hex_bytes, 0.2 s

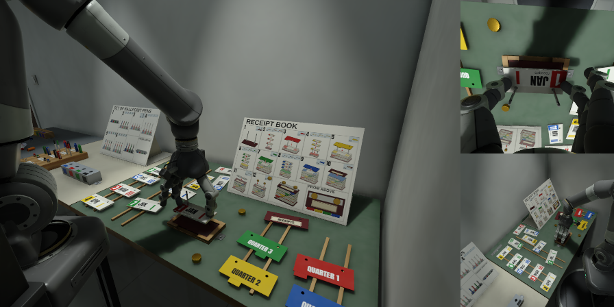R -122 371 576, 0 100 0, -85 0 53, 94, tips 0 -61 176, 30 94 177, 0 56 178, -30 95 176. Base. Camera 449, -1 35 94, 100 3 0

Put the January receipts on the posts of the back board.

8018009588008008007B9800800800800800800800800800800800800800800800
